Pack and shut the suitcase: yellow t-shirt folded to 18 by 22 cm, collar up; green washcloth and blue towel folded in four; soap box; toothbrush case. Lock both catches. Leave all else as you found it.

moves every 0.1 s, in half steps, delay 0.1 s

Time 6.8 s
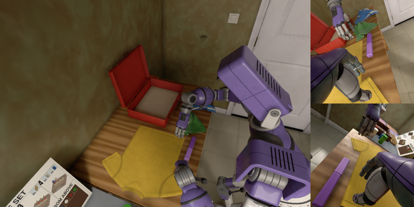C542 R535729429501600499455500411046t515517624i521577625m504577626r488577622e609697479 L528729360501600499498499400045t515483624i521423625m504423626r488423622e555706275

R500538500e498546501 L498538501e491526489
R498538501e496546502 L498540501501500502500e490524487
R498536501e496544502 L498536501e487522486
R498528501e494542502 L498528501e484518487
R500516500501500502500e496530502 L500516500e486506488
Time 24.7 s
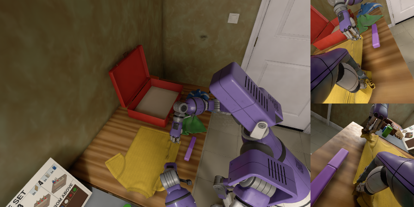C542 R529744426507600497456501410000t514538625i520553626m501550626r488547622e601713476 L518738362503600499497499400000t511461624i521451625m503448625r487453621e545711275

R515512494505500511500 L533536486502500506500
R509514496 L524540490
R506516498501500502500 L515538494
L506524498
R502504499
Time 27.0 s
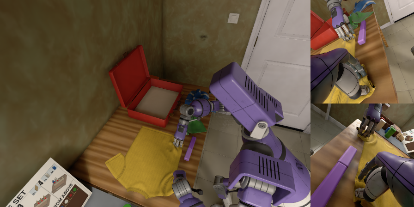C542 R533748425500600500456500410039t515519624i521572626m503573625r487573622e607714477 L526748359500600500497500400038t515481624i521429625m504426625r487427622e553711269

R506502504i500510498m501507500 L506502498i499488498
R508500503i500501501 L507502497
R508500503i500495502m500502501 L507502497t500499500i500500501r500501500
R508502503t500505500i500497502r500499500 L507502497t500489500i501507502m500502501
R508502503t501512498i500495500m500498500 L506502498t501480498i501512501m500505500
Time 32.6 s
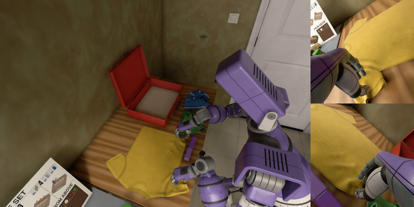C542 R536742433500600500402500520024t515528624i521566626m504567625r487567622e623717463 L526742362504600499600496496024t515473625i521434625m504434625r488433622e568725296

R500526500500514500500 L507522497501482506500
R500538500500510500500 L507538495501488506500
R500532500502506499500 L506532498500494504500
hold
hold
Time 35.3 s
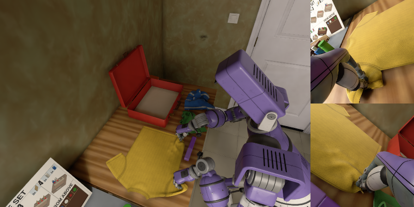C542 R533748433499600500404499529000t512549623i521546624m503548624r487547622e622720459 L525748362500600500600500506000t514460625i521450626m503449626r488453622e572726296

R501502502499500498500
R499500503498500494500 L496494502498502496500
R497494503495500489500 L491482504497506493500
R493490505493500483500 L483470507495510489500
R492486506491500480500 L478466509496512486500e452494525
R490486507491500480500 L472468512496512486500
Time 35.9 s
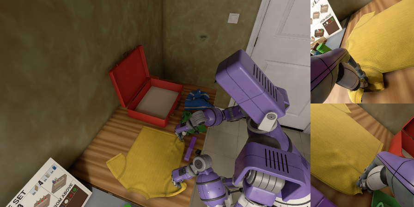C542 R533746434510599496405511529000t512550623i521547624m503548625r487547622e616719460 L522743363507600498600493500000t514460625i521450626m503449626r488453622e565726300

R485486506491498480500 L465472515496512486500
R485490506492498482500 L463478516496510486500
R485492506494500485500 L464484513497508488500e456488523
R491496504498500490500 L477492508498506494500e467488510
Rt503495501i500503501m501502501r500503500
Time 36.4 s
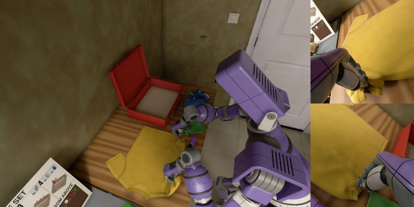C542 R530743435524597490407526527000t512550623i521547624m503548625r487547622e606718460 L514738366516598494598483493000t514459625i521450626m503449626r488453622e554723306

R500500500
Rt503498500i500501500m501501500
Rt502506497i500495498m500498499
Rt502507496
Rt501503498i500498499m499499500
Rt500497500i500502501m499501501
Ri501502501
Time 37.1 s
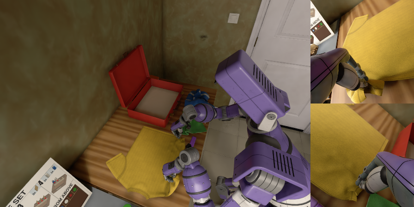C542 R530743435525596490407526527000t513547622i522549625m503549625r487550622e606718460 L514738366516599494598484492000t514459625i521450626m503449626r488453622e554723306

Rt500498500m499502501
R502498499499496503500t500495500i501504501m499504501r500503500
R506496498501490506500t500485501i501513502m498513502r500507500
R510494498499484509500t500476502i502521503m500521502r499518501
R512494497500480511500t501477501i501522501m500518500r500518500
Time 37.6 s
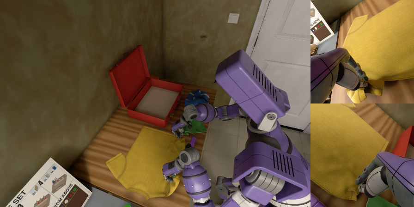C542 R531743435521597492404522519020t513529623i524561628m501566627r487563623e609717461 L514738366516599494598484492000t514459625i521450626m503448626r488453622e554723306

R510494498501476513500t501486500i500517500m502512499
R512496497502474514500t501495500i499508497r501507499
R512496497500472515500i498504498
R512496497500470515500i498501499m501500500
R510498498500468515500
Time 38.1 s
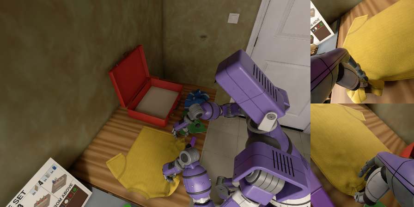C542 R533741435510599497401510498039t514520623i522573626m503574626r488573622e618715465 L514738366516599494598484492000t514459625i521450626m503448626r488453622e554723306

R510500498502468514500t501501501
R508502499501468513500i499499499m501499499
R506502499501470508500
R505504502501472506500
R504508500500474504500
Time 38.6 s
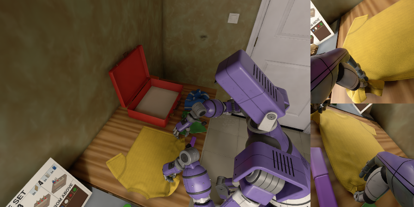C542 R535742434501600500405501468036t514521624i521572625m504572625r488573622e624710470 L514738366516599494598484492000t514459625i521450626m503448626r488453622e554723306

R503520501500480504500
R502538499501488502500
R502536499500494500500
R499520498
hold
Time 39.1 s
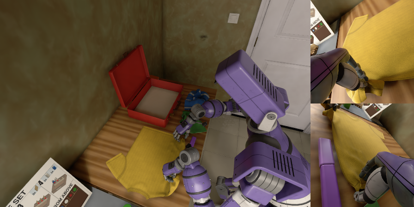C542 R535748434499600500408499460036t514521624i521572625m504572625r488573622e626710471 L514738366516599494598484492000t514459625i521450626m503448626r488453622e554723306

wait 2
Rt501503500i500499501m499498501r500497500
R498506501t501505500i500497501m500497501r500495500
R497506499i500496500m500496501r500495500
R497506499t500505500i500495500m500496500r500495500
Rt500504500i500495500m500496500r500495500
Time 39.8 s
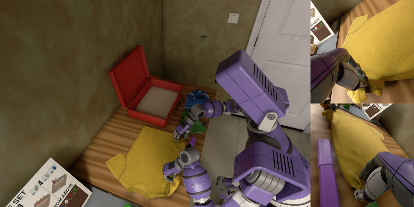C542 R534748434499600499408499460025t515527624i521567625m504566625r488567622e625710470 L514738366516599494598484492000t514459625i521450626m503448626r488453622e554723306

R500506500t500504500i500495500m500496500r500495500
R500506500t500504500i500495500m500496501r500495500
R498506501t500504500i500494500m500496501r500495500
R498506501t500504500i500495500m500496501r500495500
R500506500t500504500i500494500m500495500r500495500
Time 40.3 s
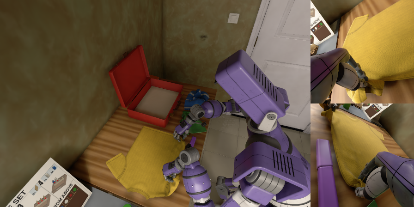C542 R534748434499600499408499460013t515532624i521560626m504561625r488559622e625711470 L514738366516599494598484492000t513459625i521450626m503448626r488453622e554723306

R500506500t500505500i500494500m500495500r500495500
Rt500505500i500494500m500495500r500495500
Rt499505500i500493499m500495500r500495500
Rt499505500i500493499m500495500r500495500
Rt499506500i500493499m500495500r500495500
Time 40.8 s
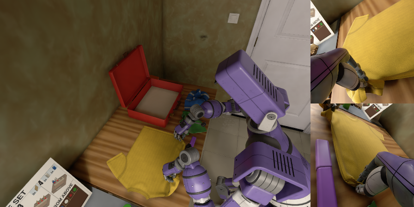C542 R533747434499600500408499460002t515536625i521553626m504554625r488552622e624711470 L514738366516599494598484492000t513459625i521450626m503448626r488453622e554723306

Rt500508499m500495500r500495500
Rt500504499i500498499m500494500
Rt500513496i499492498m500497499
Rt502526490i498485494m501494496
Rt504538482i498479490m501492494
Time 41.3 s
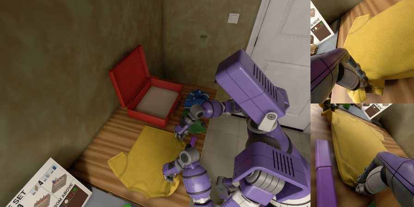C542 R533747434499600500408499460000t515537626i520552626m504551625r488547622e624711470 L514738366516599494598484492000t513459625i521450626m503448626r488453622e554723306

Rt505540480i499476488m501490494
Ri500476489
Rm500490495
hold
hold
hold
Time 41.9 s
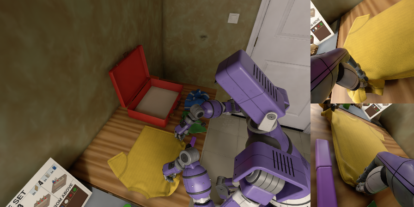C542 R533747434499600500408499460000t516538626i521552626m503550625r488547622e624711470 L514738366516599494598484492000t513459625i521450625m503448626r488453622e554723306

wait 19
R503502501500508496500 L488496507502506499500
R501498502499514492500 L477494512502514499500
R499494503498518490500 L471492513504518498500
R498490505497520488500 L471494513504518498500
R498488505497522488500 L469496513504520498500
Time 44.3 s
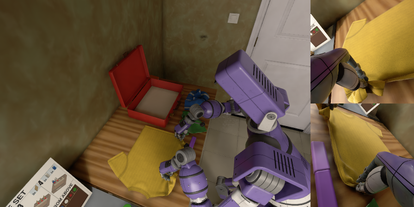C542 R534746434507600498404506473000t516538626i522552626m503550625r488547622e622712469 L508736369516598494596483479000t513459625i521450625m503448626r488453622e550722306

R496488506497522488500 L467496514504520498500
R492492508498524486500 L467500514503520497500
R487494510499526483500 L463500516502520495500
R481496512499526483500 L463504516501520493500
R476496515499528483500 L463504516503520492500
